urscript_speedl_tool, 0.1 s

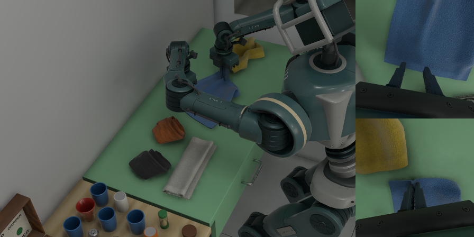R 70 1370 1676, 0 100 1, 67 0 -74, 4. L -90 1346 1550, 0 100 -1, 68 -1 -74, 40. Base. Camera 2174, -6 68 73, 100 8 0

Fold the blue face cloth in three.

speedl(in_tool([0.000, 0.000, 0.000, 0.00, 0.00, 0.00]), a=5) # right
rq_move(255) # right
speedl(in_tool([-0.009, -0.002, 0.061, 0.00, 0.00, 0.17]), a=5) # left
rq_move(161) # left
set_base([0.000, 0.000, 0.00])
